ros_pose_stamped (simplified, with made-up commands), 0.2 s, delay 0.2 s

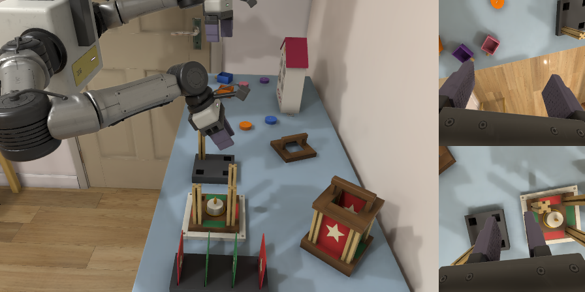R 560 -365 178, 51 0 -86, -1 -100 0, 34. L 529 -1 323, 6 -13 -99, -36 -93 10, 94. Base. Camera 571 -1062 617, -3 83 -55, 100 5 1
right_pose: {position: {x: 0.5597, y: -0.3655, z: 0.1775}, orientation: {x: 0.964, y: -0.005, z: 0.265, w: 0.001}}
right_gripper: {position: 0.0340}
left_pose: {position: {x: 0.5288, y: -0.0005, z: 0.3227}, orientation: {x: 0.981, y: -0.182, z: 0.042, w: 0.060}}
left_gripper: {position: 0.0940}
base: {forward: 0.0000, left: 0.0000, turn_left: 0.000}

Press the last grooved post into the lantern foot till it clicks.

right_pose: {position: {x: 0.5166, y: -0.2791, z: 0.1769}, orientation: {x: 0.966, y: -0.001, z: 0.258, w: 0.000}}
left_pose: {position: {x: 0.5288, y: -0.0006, z: 0.3226}, orientation: {x: 0.981, y: -0.182, z: 0.042, w: 0.060}}
base: {forward: -0.0001, left: 0.0000, turn_left: 0.000}
